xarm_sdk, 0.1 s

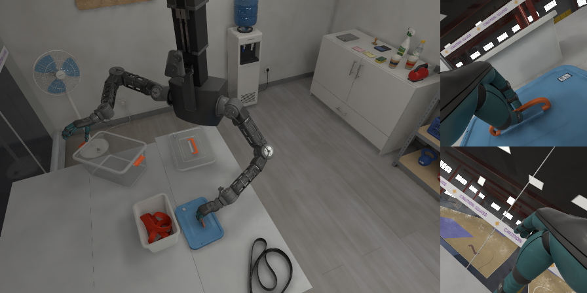R 544 -493 1191, 60 -30 -74, 67 -30 67, 96, tips 15 -12 123, 21 106 124, 4 106 125, -13 107 122. L 535 227 795, 25 -34 -91, -68 60 -42, 3, tips 15 -35 124, 21 -53 125, 4 -53 125, -12 -53 122. Base. Camera 1238 679 2159, -66 -29 -70, -38 93 -3
right.set_servo_cartesian([544.1, -493.1, 1190.5, 137.7, 1.2, 64.8])
right.set_gripper_position(850)
right.move_thumb(15.0, -12.1, 123.1)
right.move_index(21.1, 105.7, 124.2)
right.move_middle(4.0, 106.4, 125.3)
right.move_ring(-12.5, 106.7, 121.6)
left.set_servo_cartesian([535.2, 226.8, 795.4, -155.3, -4.4, -133.6])
left.set_gripper_position(24)
left.move_thumb(15.3, -35.1, 124.2)
left.move_index(21.0, -53.0, 124.7)
left.move_middle(3.8, -52.8, 125.4)
left.move_ring(-12.3, -53.4, 121.9)
base.move(0.0, 0.0, 0.0)

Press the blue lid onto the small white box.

right.set_servo_cartesian([544.1, -493.1, 1190.6, 137.7, 1.2, 64.8])
right.move_thumb(14.9, -12.0, 123.1)
right.move_index(21.1, 105.6, 124.3)
right.move_middle(3.9, 106.3, 125.3)
right.move_ring(-12.6, 106.7, 121.6)
left.set_servo_cartesian([534.2, 227.8, 817.4, -155.3, -4.3, -133.5])
left.set_gripper_position(5)
left.move_thumb(17.2, -55.9, 116.6)
left.move_index(20.0, -44.0, 121.1)
left.move_middle(4.8, -45.8, 122.4)
left.move_ring(-12.4, -49.7, 120.3)
